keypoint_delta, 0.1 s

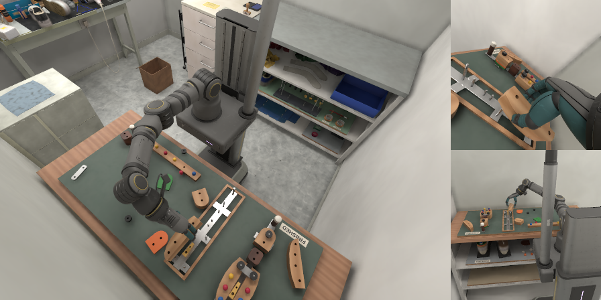R -71 663 170, 21 98 3, 77 -14 -63, 32, tips 13 17 104, 17 62 105, 3 62 105. Base. Camera 773, 5 82 57, 100 -7 0

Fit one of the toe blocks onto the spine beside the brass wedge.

R511502502492499485470506505t501522494i500487497m500492497 B500500500
